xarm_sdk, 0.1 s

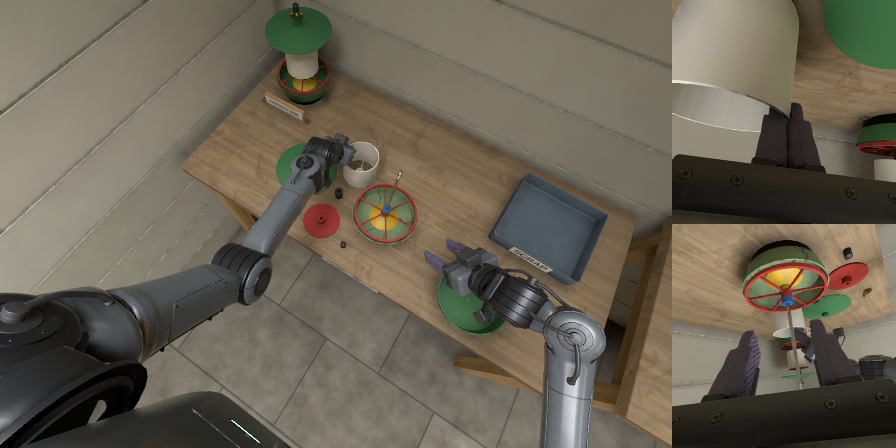R 499 -68 234, 35 61 -71, -87 50 0, 50. L 698 301 106, 67 1 -75, -3 100 -1, 6. Base. Camera 207 30 907, 31 19 -93, 54 -84 0
right.set_servo_cartesian([498.6, -67.7, 233.9, 179.9, 44.8, -119.8])
right.set_gripper_position(453)
left.set_servo_cartesian([698.2, 301.5, 105.6, -179.6, 41.8, -178.1])
left.set_gripper_position(52)
base.move(0.0, 0.0, 0.0)

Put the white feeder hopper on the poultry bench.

right.set_servo_cartesian([498.9, -67.5, 234.0, 179.9, 44.8, -119.8])
left.set_servo_cartesian([698.4, 301.3, 97.0, -179.6, 41.8, -178.1])
left.set_gripper_position(1)
base.move(0.0, 0.1, 0.0)
